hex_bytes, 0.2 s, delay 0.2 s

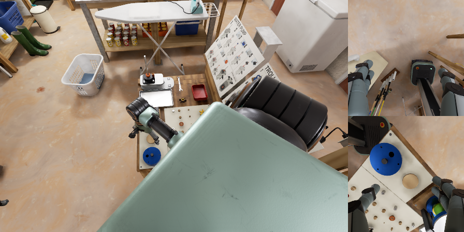R -132 741 361, 1 100 -1, -82 2 57, 106, tips 0 -62 145, 12 61 146, -12 61 146. L -597 589 -7, 0 100 0, 64 0 77, 126, tips 0 75 145, 12 -74 147, -12 -74 147. Base. Head -50 57. Camera 1674, 0 84 55, 100 0 0

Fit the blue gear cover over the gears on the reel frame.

8BB7268F17F38127ED2868008008008008008008008008007FC7FB800800800800000800800800800800800800800800800800800800800
